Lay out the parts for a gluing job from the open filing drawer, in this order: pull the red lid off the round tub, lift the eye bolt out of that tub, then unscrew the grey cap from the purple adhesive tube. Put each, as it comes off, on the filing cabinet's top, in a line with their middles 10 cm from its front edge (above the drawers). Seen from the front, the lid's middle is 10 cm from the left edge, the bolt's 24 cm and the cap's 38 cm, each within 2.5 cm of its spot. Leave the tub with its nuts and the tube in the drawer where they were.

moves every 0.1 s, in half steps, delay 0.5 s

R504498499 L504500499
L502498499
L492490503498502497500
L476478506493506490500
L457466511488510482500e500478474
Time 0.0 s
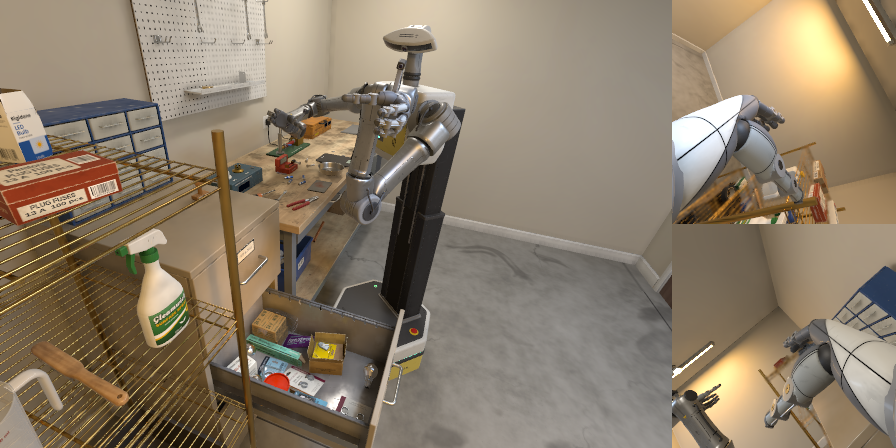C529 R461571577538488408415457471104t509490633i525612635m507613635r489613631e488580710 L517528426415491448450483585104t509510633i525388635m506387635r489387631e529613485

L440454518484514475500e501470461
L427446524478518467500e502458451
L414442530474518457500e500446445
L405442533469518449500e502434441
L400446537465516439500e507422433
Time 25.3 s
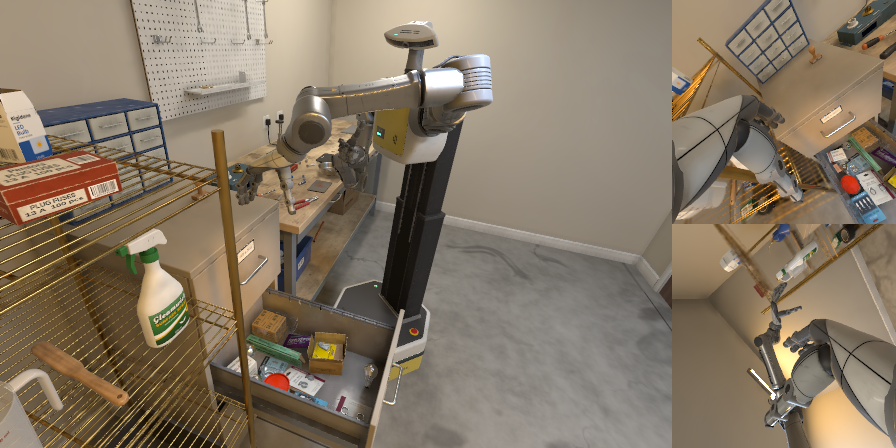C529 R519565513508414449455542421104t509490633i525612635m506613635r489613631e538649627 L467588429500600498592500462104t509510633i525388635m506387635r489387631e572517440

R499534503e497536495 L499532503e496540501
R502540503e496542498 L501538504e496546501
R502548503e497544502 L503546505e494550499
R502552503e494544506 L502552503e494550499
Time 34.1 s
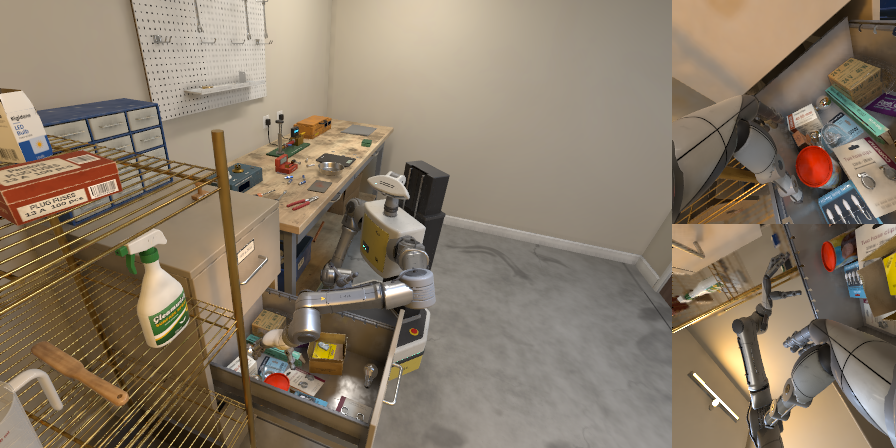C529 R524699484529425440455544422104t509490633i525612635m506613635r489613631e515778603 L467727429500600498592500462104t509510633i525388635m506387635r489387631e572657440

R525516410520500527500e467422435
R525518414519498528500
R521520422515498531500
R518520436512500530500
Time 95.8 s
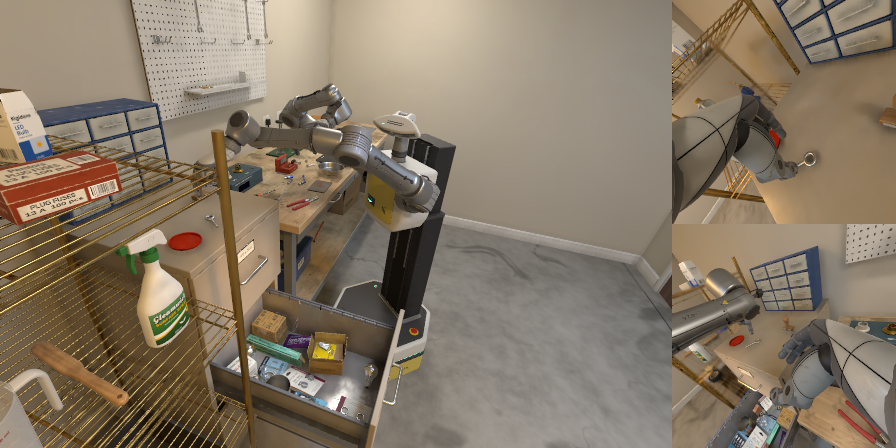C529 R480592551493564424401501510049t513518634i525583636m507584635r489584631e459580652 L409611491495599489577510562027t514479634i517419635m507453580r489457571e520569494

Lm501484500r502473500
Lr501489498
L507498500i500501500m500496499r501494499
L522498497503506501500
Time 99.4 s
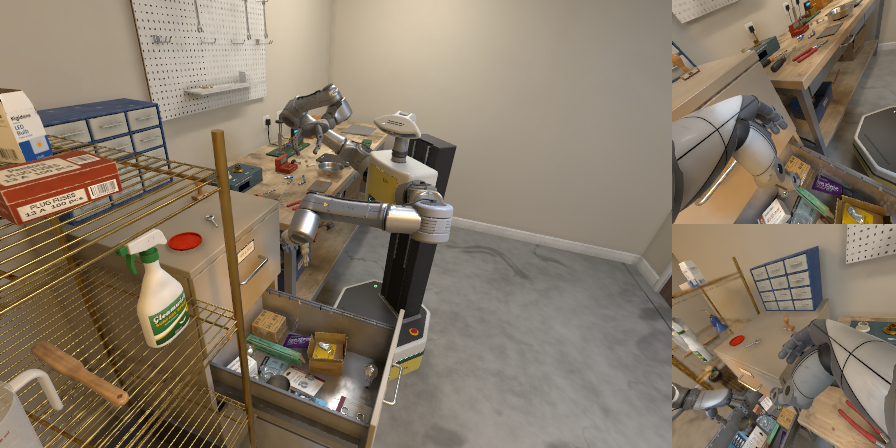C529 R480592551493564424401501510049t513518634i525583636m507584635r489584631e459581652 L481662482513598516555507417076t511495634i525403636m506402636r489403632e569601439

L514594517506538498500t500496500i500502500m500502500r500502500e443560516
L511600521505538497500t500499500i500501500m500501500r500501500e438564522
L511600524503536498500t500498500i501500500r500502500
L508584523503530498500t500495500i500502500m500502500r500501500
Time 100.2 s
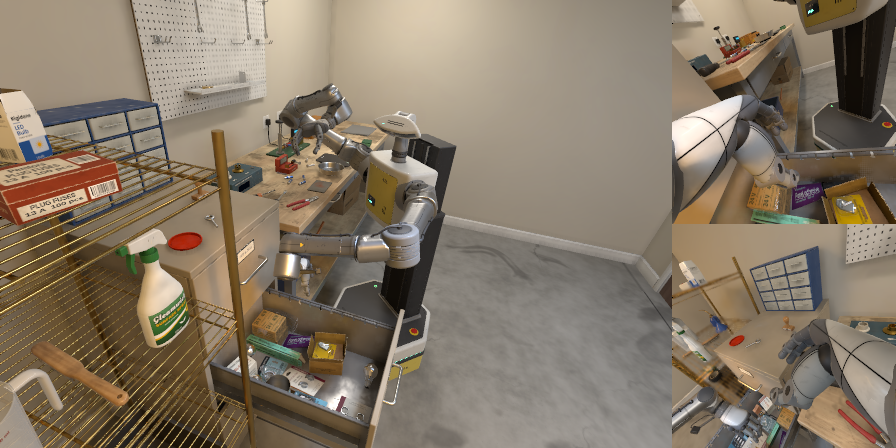C529 R480592551493564424401501510049t513518634i525583636m507584635r489584631e459580652 L489695484525596515505514401069t512490634i525406636m506405636r489407632e552622441

hold
hold
hold
hold
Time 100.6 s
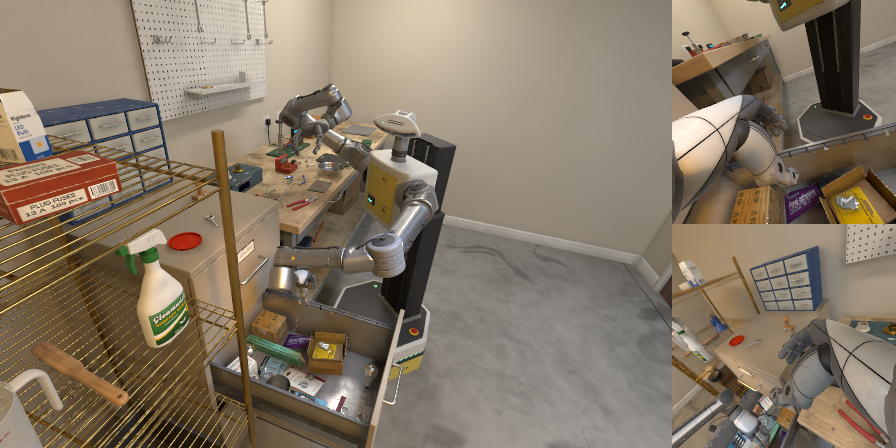C529 R480592551493564424401501510049t513518634i525583636m507584635r489584631e459580652 L491711487528595513485517403065t512488634i525407636m506407636r489408632e546632444

L499498503
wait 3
R501500502e499508498 Le493500504
R501510502e499518498 L503508501e493510504
R501526502e499532498 L501524502e493528504
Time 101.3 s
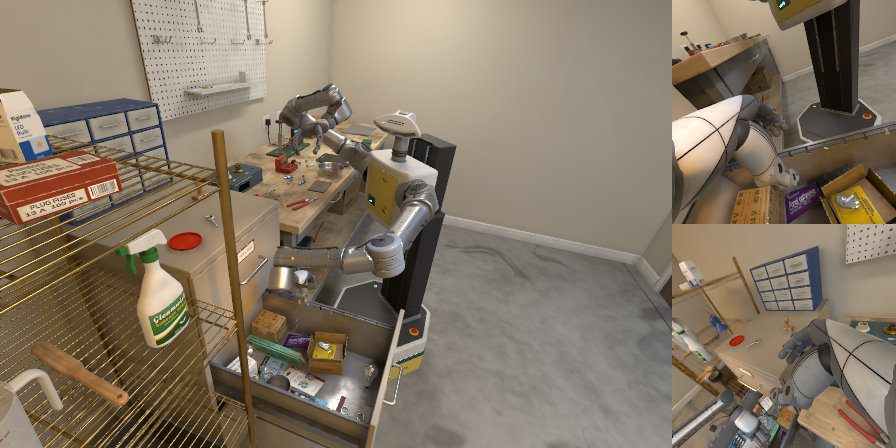C529 R480592551493564424401501510049t513518634i525583636m507584635r489584631e459580652 L490712488528595512485517403066t512490634i525408636m506408636r489408632e545632444

R501540502e497542499 L501542502e495544503
R501546502e497546499 L501548502e493548504
R504542502e498544501 L503542501e495544503
R504532502e502540499 L503530501e497538502
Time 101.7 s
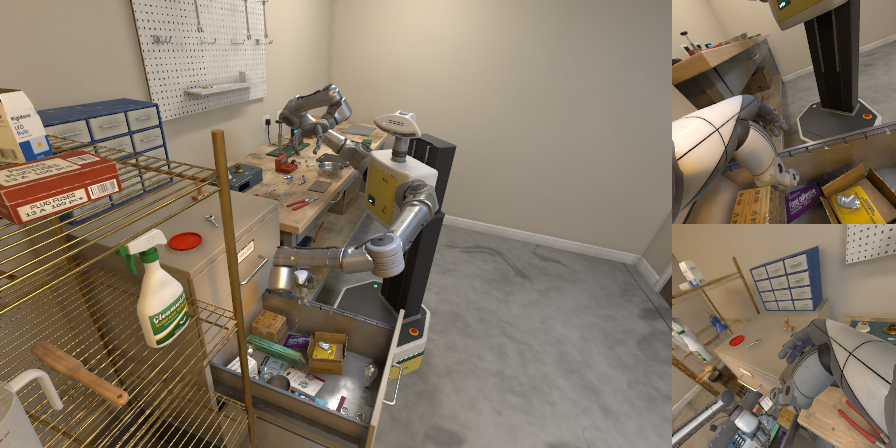C529 R480592551493564424401501510049t513518634i525583636m507584635r489584631e459580652 L490712488528595512485517403066t512490634i525408636m506408636r489408632e545631444

Re502526499 Le498524501
L501500502
hold
hold
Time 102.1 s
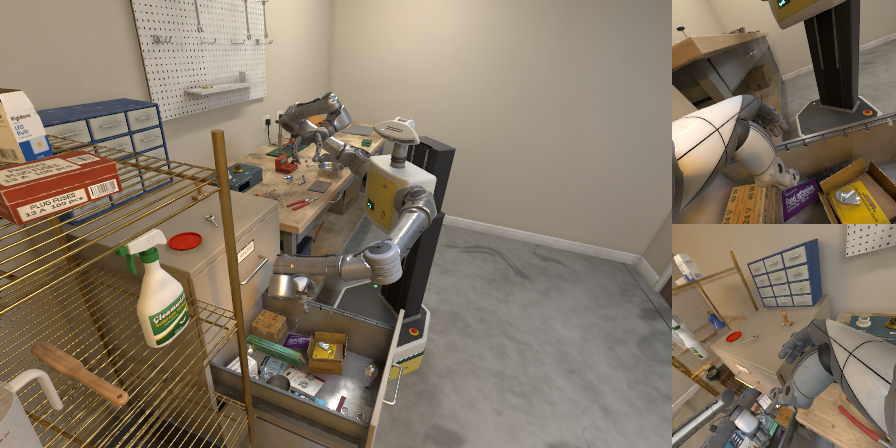C529 R480601551493564424401501510049t513518634i525583636m507584635r489584631e459587652 L490720488528595512485517403066t512490634i525408636m506408636r489408632e545638445

hold
L501512502
L499526503
L499544503502498499500
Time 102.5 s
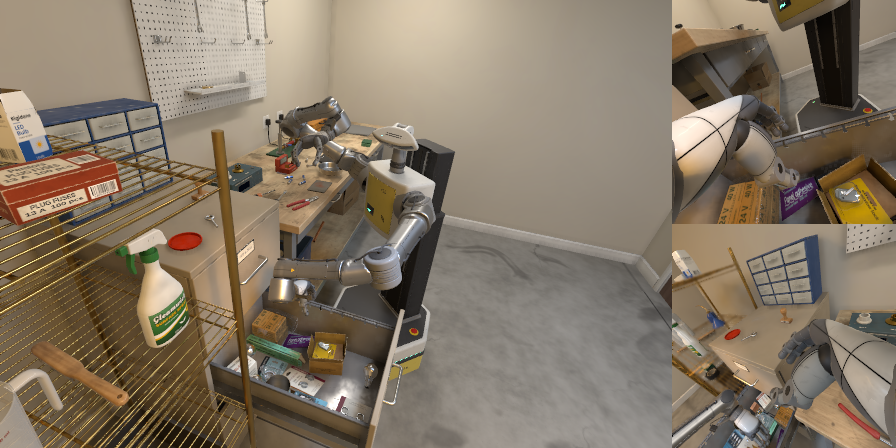C529 R480604551493564424400501510049t513518634i525583636m507584635r489584631e459592652 L490723488528595512485517403066t512490634i525408636m506408636r489408632e545643444

L498554504
L498562504e478542517
L498562504500500500500e479540519
L498564504e480544520
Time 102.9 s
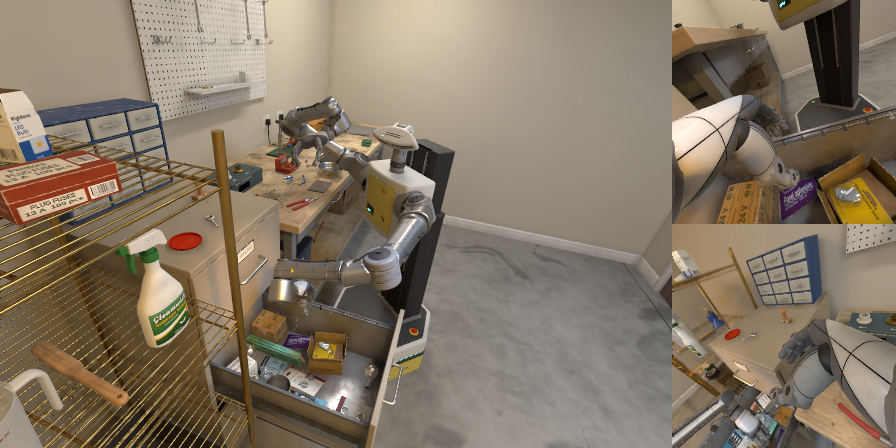C529 R480604551493564424401501510049t513518634i525583636m507584635r489584631e459592652 L490725488528595512485517403066t512490634i525408636m506408636r489408632e545643445

L499562503500498500500t500499500i500501500m500501500e484546520
L499564503500498500500e484548523
L498562504500498500500e485548524
L498564504e484550527
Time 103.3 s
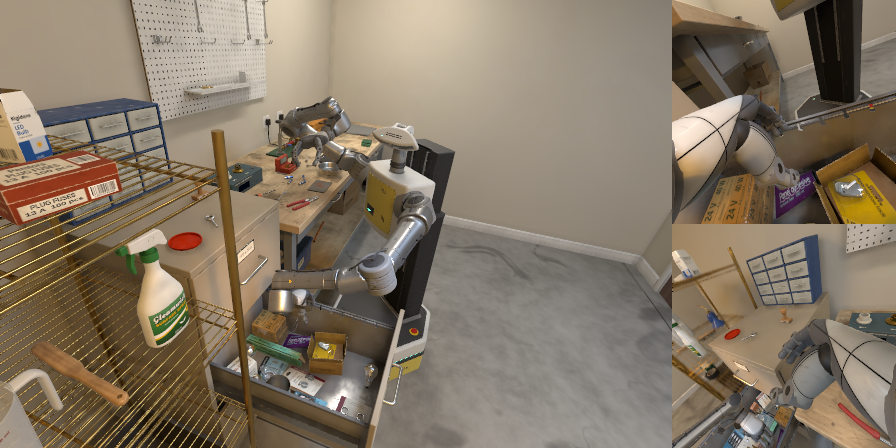C529 R480604551493564424401501510049t513518634i525583636m507584635r489584631e459592652 L489736488529595514486518403066t512490634i525408636m506408636r489408632e542650447

L498562504500498500500e481548529
L499562503e480550532
L498562504500500500500e481550536
L499560503500500500500e482550538
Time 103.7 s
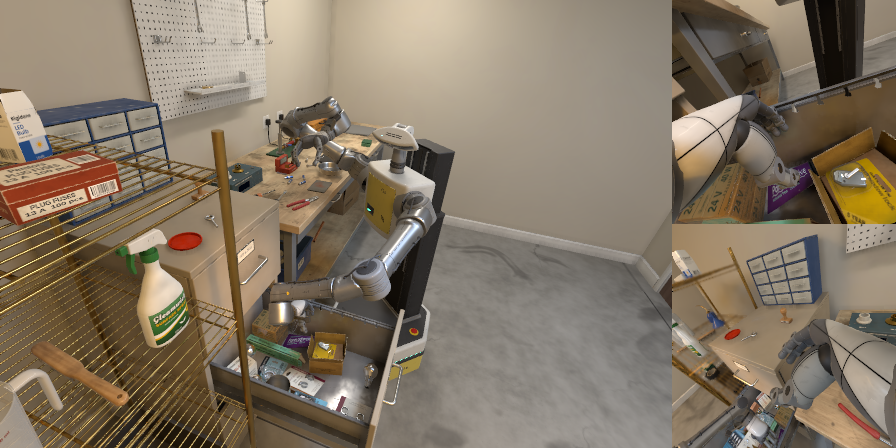C529 R480604551493564424401501510049t513518634i525583636m507584635r489584631e459592652 L489748489530594514487519403065t512490634i525408636m506408636r489408632e539659450

L499554506e482544538
L501544504e486538533
L501536504e486532530
L502532503e488528529
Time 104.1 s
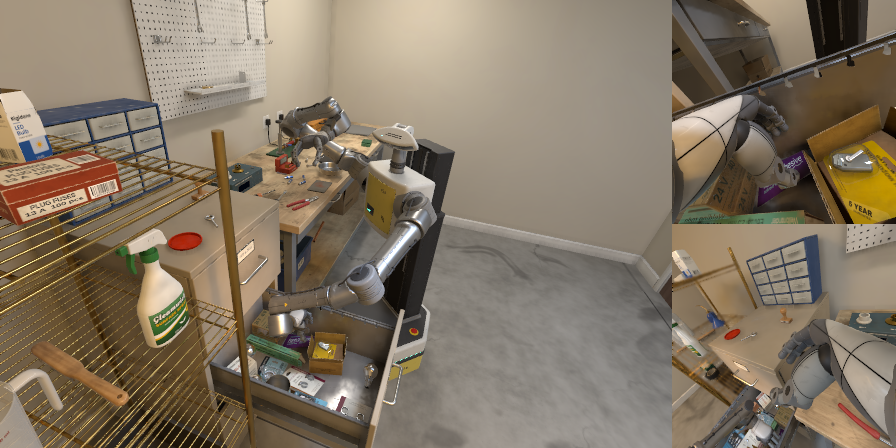C529 R480604551493564424401501510049t513518634i525583636m507584635r489584631e459592652 L488763489530594515488520403065t512489634i525409636m506409636r489408632e536669456

L502532503e488528529
L502530503e487528532
L503530505e487528532
L503524505500500500500e488522529
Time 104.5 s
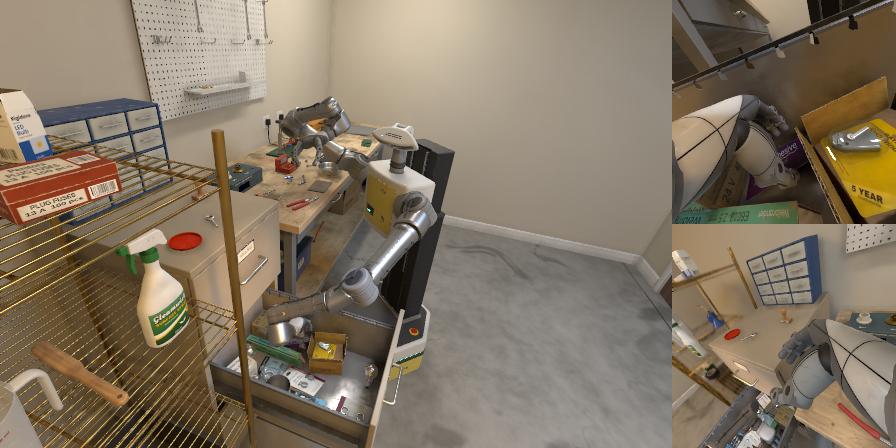C529 R480604551493564424401501510049t513518634i525583636m507584635r489584631e459592652 L488774490531594516488520403065t512489634i525409636m506409636r489408632e533678463

L504524507t500499500r500502500e490520525
L502514506494502502500i500501500
L503508505491502504500t500498500r500500499
L502508503489504505500t500495500i500502500m500502500r500501500
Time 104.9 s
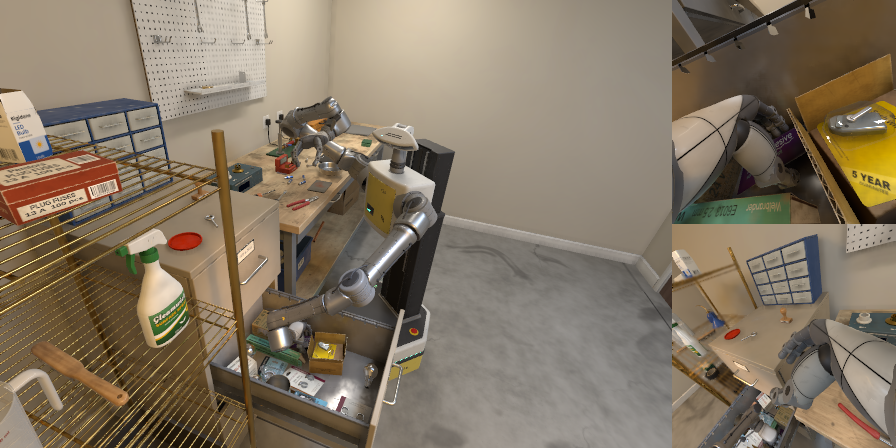C529 R480604551493564424401501510049t513518634i525583636m507584635r489584631e459592652 L488780490530594516489521403065t512489634i525409636m507409635r489408632e531683468

L504508502487506506500t501483499i499509500m500505499r500502500
L504510502484506505500t502469494i499517498m500509498r500505500
L505508504484504505500t502466491i499519497m500510497r500506500
L505504504487504506500t500482496i499509499m500505499
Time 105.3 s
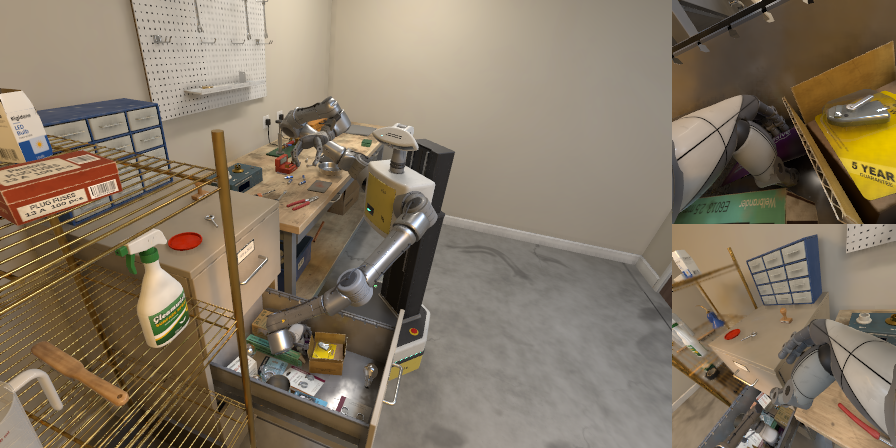C529 R480604551493564424400501510049t513518634i525583636m507584635r489584631e459592652 L488783490530594515489520403062t512488634i525409636m506410636r489408631e530686471

L505502504492504505500t500483496i499513498m500511498
Lt502472491i499520495m500515497r500505500
Lt503463486i499525494m500517496r500507499
Lt503461485
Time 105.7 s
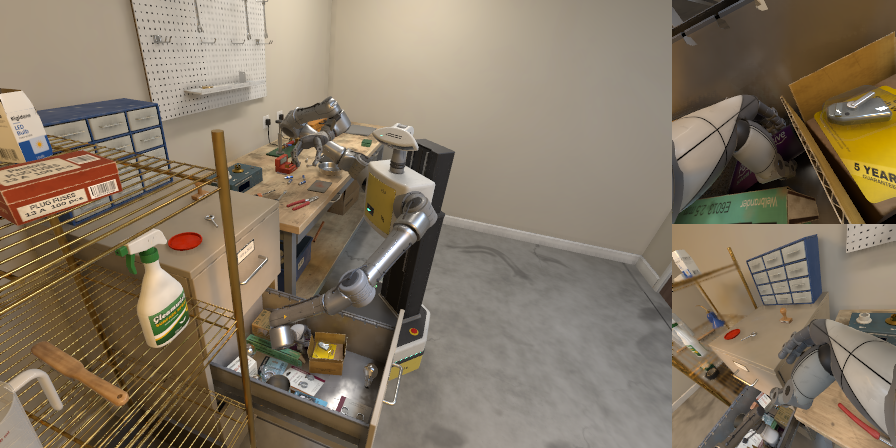C529 R480604551493564424401501510049t513518634i525583636m507584635r489584631e459593652 L488784490527596508486512402044t514476633i524417635m506414635r489410631e531683468

Lt504459484i498525493m500517496r500506499
Lt504459484
Lt504459484
R503500501500502500500 Lt504459483
